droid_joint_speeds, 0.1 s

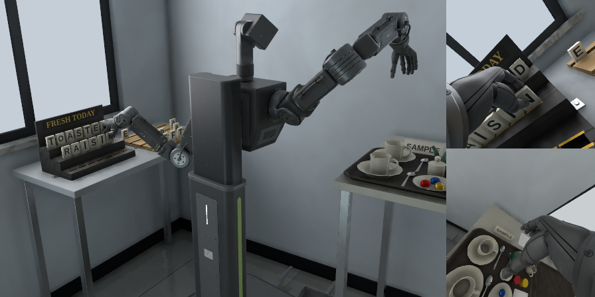R joints 33 131 -11 104 129 -69 3, 360 -439 419, 0 0 -100, 100 0 0, 81, tips 13 -10 103, 18 89 104, 3 90 105, -11 90 102, -24 88 86. L joints -11 17 121 110 22 -70 -17, -119 699 86, -4 43 -90, 11 -89 -44, 7, tips 12 -29 104, 20 -49 105, 5 -49 106, -9 -36 47, -18 -35 43. Torso joints 677. Base. Camera -1222 -1163 713, 67 67 -32, 70 -71 -3

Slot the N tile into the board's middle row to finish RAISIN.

[0.00, 0.00, 0.00, 0.00, 0.00, 0.00, 0.00, 0.00, 0.000, 0.000, 0.000, 0.000, 0.000, 0.000, 0.000, 0.000, 0.000, 0.000, 0.000, 0.000, 0.000, 0.000, 0.000, 0.00, 0.00, 0.00, 0.00, 0.00, 0.00, 0.00, 0.89, 0.000, 0.000, 0.000, 0.000, 0.000, 0.000, -0.002, -0.014, 0.004, 0.000, 0.000, 0.000, 0.000, 0.000, 0.000, 0.000, 0.000, 0.000, 0.00]
